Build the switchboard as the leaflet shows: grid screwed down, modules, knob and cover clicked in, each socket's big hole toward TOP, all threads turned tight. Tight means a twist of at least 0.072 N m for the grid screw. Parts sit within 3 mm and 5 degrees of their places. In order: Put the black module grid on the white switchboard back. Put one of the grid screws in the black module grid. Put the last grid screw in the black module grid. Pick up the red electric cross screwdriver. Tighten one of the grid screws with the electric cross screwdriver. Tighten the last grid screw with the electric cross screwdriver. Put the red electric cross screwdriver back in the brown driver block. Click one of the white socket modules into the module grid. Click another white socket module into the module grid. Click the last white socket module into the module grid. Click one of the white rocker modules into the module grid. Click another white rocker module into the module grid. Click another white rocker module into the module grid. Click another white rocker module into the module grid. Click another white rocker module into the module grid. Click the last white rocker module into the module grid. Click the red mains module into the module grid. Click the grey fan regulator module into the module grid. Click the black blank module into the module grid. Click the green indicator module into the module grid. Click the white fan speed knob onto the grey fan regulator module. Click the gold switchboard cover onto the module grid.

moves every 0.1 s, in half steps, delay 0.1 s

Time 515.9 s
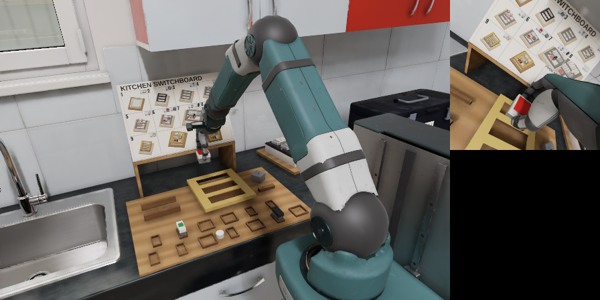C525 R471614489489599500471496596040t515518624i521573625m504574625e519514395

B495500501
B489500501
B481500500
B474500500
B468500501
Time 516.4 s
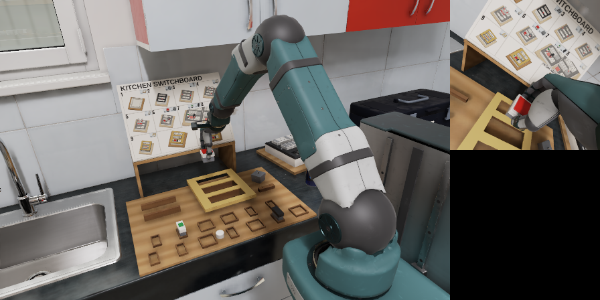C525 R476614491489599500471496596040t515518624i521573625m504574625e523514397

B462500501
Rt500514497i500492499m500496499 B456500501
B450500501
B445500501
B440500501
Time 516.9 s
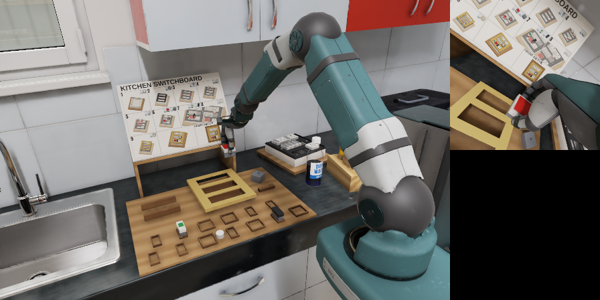C525 R496614500489599500471496596040t515519624i521574626m504574626e542514405

B436500501
B433500502
B430500502
B427500502
B426500501
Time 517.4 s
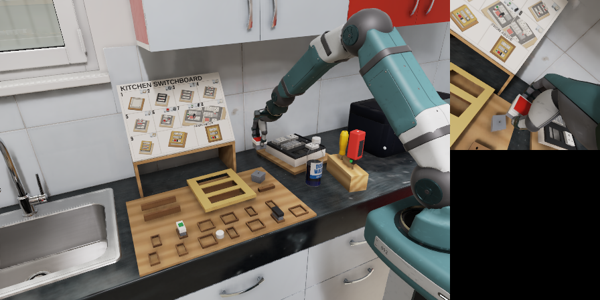C525 R527614513489599500470496595040t515519624i521574626m504574626e573514418

B425500501
B425500501
B425500502
B427500502
B429500502
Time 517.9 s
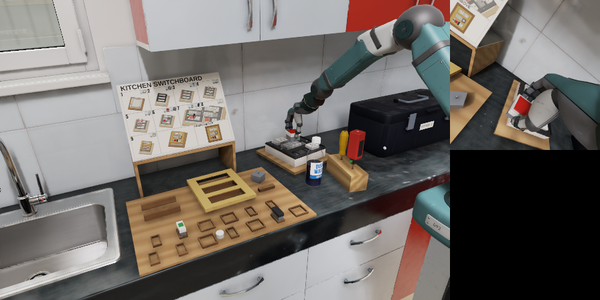C525 R563614529489599500470496595040t515519624i521574626m504574626e609514434

B430500501
B433500501
B437500501
B442500501
B447500501
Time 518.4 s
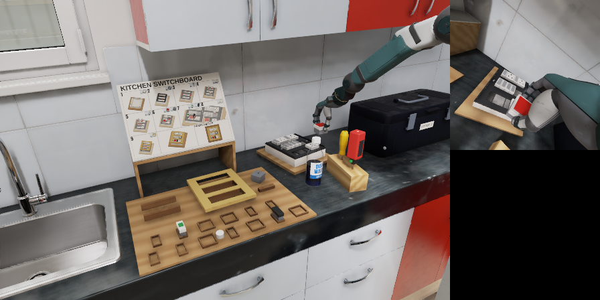C525 R595614543489599500469496595040t515519624i521574626m504574626e642514448

B451500501
B456500501
B463500501
B470500501
B476500500
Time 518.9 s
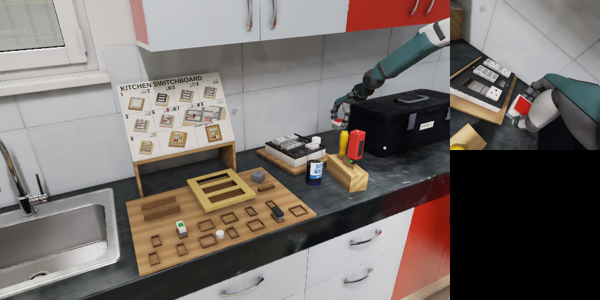C525 R616614552489599500469496595040t515519624i521574626m504574626e664514458

B483500500
B490500500
hold
hold
hold
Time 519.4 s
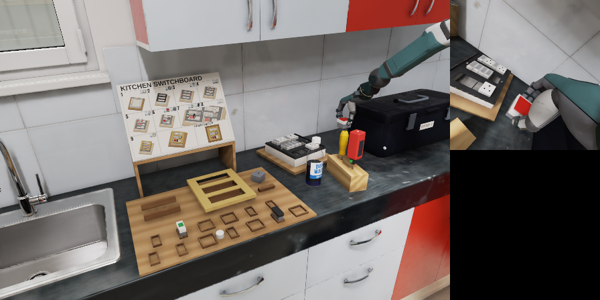C525 R621614554489599500469496595040t515519624i521574626m504574626e671514462

hold
hold
hold
R478506500500496500500
R454514500500492500500
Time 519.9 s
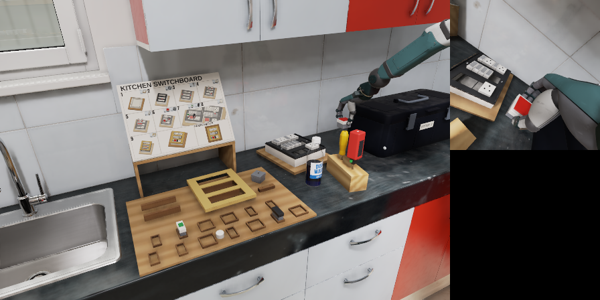C525 R621614554489599500469496595040t515519624i521574626m504574626e671514462

R426522503500488500500
R408526504500486500500
R400530502500486500500
R396530500502486501500
R398530501502486501500t502514498i500491498m500495499
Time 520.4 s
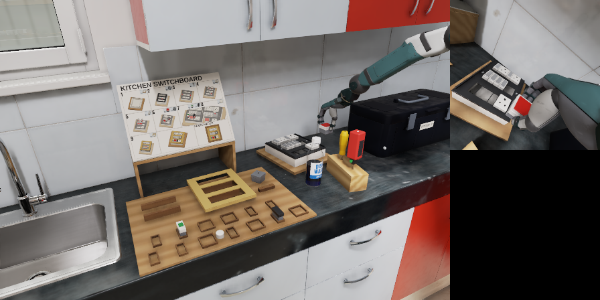C525 R599620555490599499458497591040t515519624i521574626m504574626e662523466

R405528501502488501500
R422522501502490501500
R443514498502494501500
R471506500502496501500
hold
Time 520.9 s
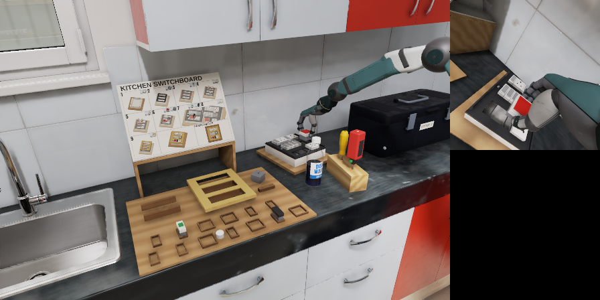C525 R580626555490599498450497587040t515519624i521574625m504574626e651536470

R498500499
hold
hold
hold
hold
R495512497
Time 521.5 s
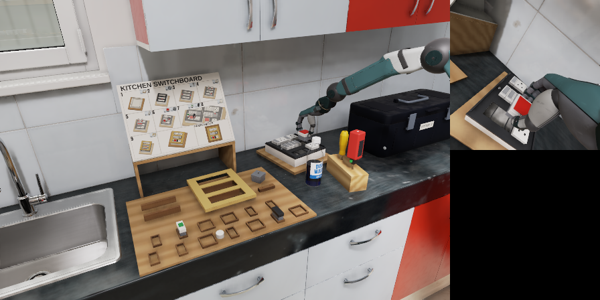C525 R579626555489599499450496586040t515519624i521574625m504574626e650537470

R488526492
R482538491497498501500
R482542491
R488540492
R495530497
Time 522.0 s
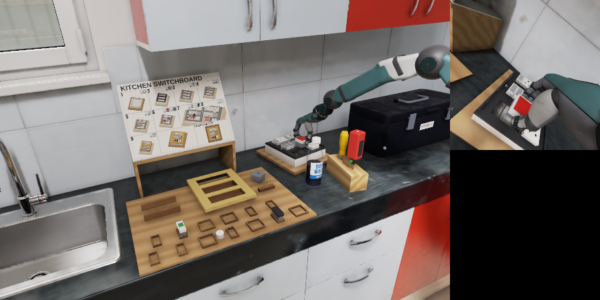C525 R576634553489599497449497586040t515519624i521574625m504574626e648541471

R498524499
R500520500
R501518498
R501516498
R500510500
